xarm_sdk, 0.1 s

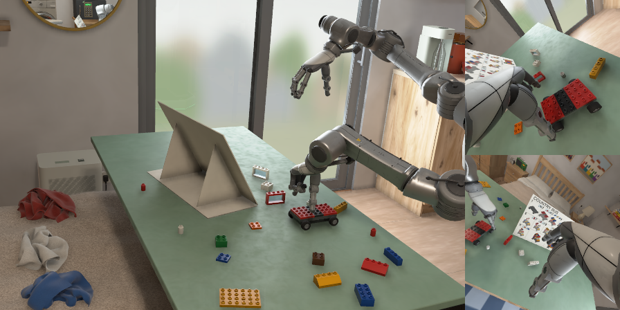R 495 -442 334, 0 0 -100, 100 0 0, 104, tips 9 -10 133, 25 112 135, 7 113 135, -11 113 131. L 651 -170 79, 0 0 -100, -1 100 0, 72, tips 9 8 134, 16 -112 134, 7 -47 80, -11 -43 71. Base. Camera 1433 1097 749, -37 -86 -34, -93 37 6
right.set_servo_cartesian([495.3, -441.9, 334.3, -179.9, 0.0, 90.0])
right.set_gripper_position(850)
right.move_thumb(8.8, -10.0, 133.1)
right.move_index(24.9, 112.2, 134.9)
right.move_middle(6.5, 112.7, 135.3)
right.move_ring(-11.4, 113.1, 131.3)
left.set_servo_cartesian([650.7, -169.6, 78.9, 179.8, -0.1, -179.4])
left.set_gripper_position(588)
left.move_thumb(9.0, 8.4, 133.6)
left.move_index(16.3, -112.2, 134.3)
left.move_middle(7.0, -46.8, 80.0)
left.move_ring(-10.8, -43.5, 71.3)
base.move(0.0, 0.0, 0.0)

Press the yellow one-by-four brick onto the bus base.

right.set_servo_cartesian([495.4, -441.9, 334.2, -179.9, 0.0, 90.0])
left.set_servo_cartesian([650.6, -169.6, 78.8, 179.8, 0.0, -179.4])
left.set_gripper_position(595)
left.move_thumb(8.8, 10.0, 133.5)
left.move_index(16.4, -112.1, 134.5)
left.move_middle(7.0, -46.8, 80.1)
left.move_ring(-10.8, -43.5, 71.4)
